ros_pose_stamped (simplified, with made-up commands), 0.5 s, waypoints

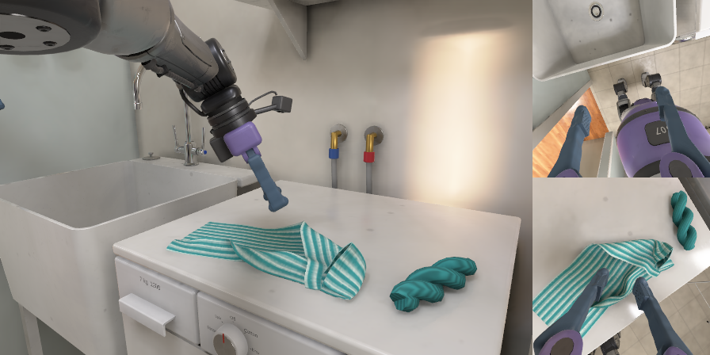R 556 -481 108, 32 -31 -90, -71 -70 0, 40. L 375 93 252, 0 0 -100, 0 -100 0, 100. Camera 107 -800 273, 78 58 -24, 59 -81 -2
right_pose: {position: {x: 0.5559, y: -0.4811, z: 0.1082}, orientation: {x: 0.898, y: -0.376, z: 0.211, w: 0.086}}
right_gripper: {position: 0.0396}
left_pose: {position: {x: 0.3754, y: 0.0929, z: 0.2517}, orientation: {x: 1.000, y: 0.000, z: 0.000, w: 0.000}}
left_gripper: {position: 0.1000}

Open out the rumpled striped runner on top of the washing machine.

right_pose: {position: {x: 0.5567, y: -0.4508, z: 0.0955}, orientation: {x: 0.868, y: -0.444, z: 0.195, w: 0.104}}
right_gripper: {position: 0.0116}
left_pose: {position: {x: 0.3751, y: 0.0921, z: 0.2520}, orientation: {x: 1.000, y: 0.000, z: 0.000, w: 0.000}}
